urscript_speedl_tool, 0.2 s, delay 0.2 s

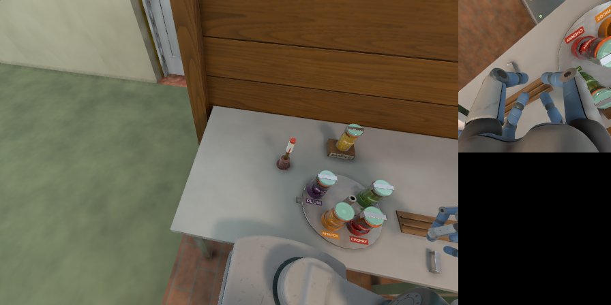R 599 607 134, -1 100 0, 4 0 100, 40, tips 0 -30 157, 30 0 158, 0 29 158, -29 0 158. Base. Camera 757, 0 82 57, 100 0 0

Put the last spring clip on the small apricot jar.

speedl(in_tool([-0.072, -0.073, 0.190, 0.04, 0.01, -0.61]), a=5)
rq_move(192)
set_thumb([0.000, 0.000, 0.000])
set_index([0.000, 0.000, 0.000])
set_middle([0.000, 0.000, 0.000])
set_ring([0.000, 0.000, 0.000])
set_base([0.000, 0.000, 0.00])
